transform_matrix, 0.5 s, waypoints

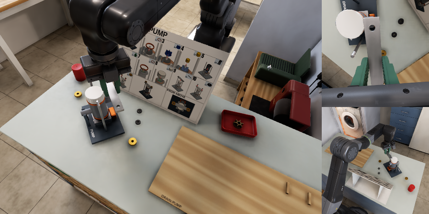R 697 -114 230, 0 0 -100, -81 59 1, 23. Base. Camera 962 153 646, -55 -22 -80, -48 88 9
matrix: -0.585 -0.811 -0.005 0.697 -0.811 0.585 0.004 -0.114 -0.001 0.006 -1.000 0.230; gripper: 0.023
base: 0.000 0.000 0.000

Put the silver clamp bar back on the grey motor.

matrix: -0.586 -0.810 -0.003 0.699 -0.810 0.586 0.001 -0.194 0.001 0.003 -1.000 0.224; gripper: 0.014
